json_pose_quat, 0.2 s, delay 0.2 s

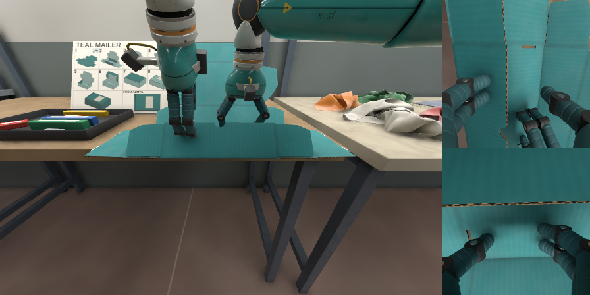R 559 -52 821, 15 1 -99, -3 100 1, 53, tips 0 -36 146, 12 33 146, -12 35 147. L 507 69 871, 47 4 -88, 88 -3 47, 62, tips 0 38 145, 12 -39 147, -12 -41 147. Base. Head 0 28. Camera 189 0 964, 88 0 -47, 0 -100 0
{"right": {"position": [0.559, -0.052, 0.821], "rotation": [0.076, -0.013, 0.997, 0.006], "gripper": 0.053, "thumb": [0.000, -0.036, 0.146], "index": [0.012, 0.033, 0.146], "middle": [-0.012, 0.035, 0.147]}, "left": {"position": [0.507, 0.069, 0.871], "rotation": [0.153, 0.691, 0.681, 0.188], "gripper": 0.062, "thumb": [0.000, 0.038, 0.145], "index": [0.012, -0.039, 0.147], "middle": [-0.012, -0.041, 0.147]}, "base": [0.000, 0.000, 0.000], "head": [0.000, 0.490]}

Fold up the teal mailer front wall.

{"right": {"position": [0.557, -0.054, 0.809], "rotation": [0.073, -0.016, 0.997, -0.007], "gripper": 0.058, "index": [0.012, 0.043, 0.149], "middle": [-0.012, 0.036, 0.147]}, "left": {"position": [0.515, 0.070, 0.869], "rotation": [0.157, 0.690, 0.680, 0.192], "gripper": 0.044, "thumb": [0.000, 0.039, 0.145], "index": [0.012, -0.031, 0.146], "middle": [-0.012, -0.032, 0.146]}}
